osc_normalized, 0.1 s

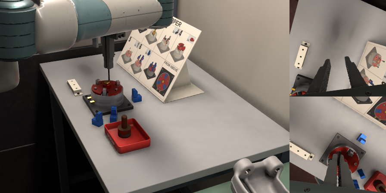R 548 180 142, -1 0 -100, 23 -97 0, 4. L 629 379 148, 0 0 -100, 95 30 0, 39. Base. Camera -148 -961 735, 53 70 -48, 80 -60 1

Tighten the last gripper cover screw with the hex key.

[-0.004, 0.003, -0.012, 0.002, -0.006, 0.156, 1.00, 0.000, 0.000, 0.000, 0.000, 0.000, 0.000, 0.38, 0.000, 0.000, 0.000]
